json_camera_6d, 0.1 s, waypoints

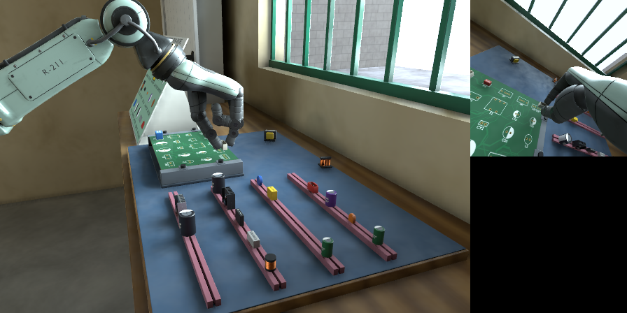R -23 -33 669, 15 91 40, 97 -22 14, 0, tips 20 44 149, 22 69 150, 8 53 78, -14 51 69. Base. Camera 291, -2 -94 -35
{"arm": {"position": [-0.023, -0.033, 0.669], "rotation": [-0.210, -0.365, 0.907, 0.967, -0.216, 0.137], "gripper": 0.000, "thumb": [0.020, 0.044, 0.149], "index": [0.022, 0.069, 0.150], "middle": [0.008, 0.053, 0.078], "ring": [-0.014, 0.051, 0.069]}, "base": [0.000, 0.000, 0.000]}

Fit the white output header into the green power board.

{"arm": {"position": [-0.018, -0.023, 0.682], "rotation": [-0.211, -0.369, 0.905, 0.965, -0.223, 0.135], "gripper": 0.000, "thumb": [0.020, 0.049, 0.147], "index": [0.022, 0.064, 0.148], "middle": [0.008, 0.053, 0.079], "ring": [-0.014, 0.050, 0.069]}, "base": [0.000, 0.000, 0.000]}
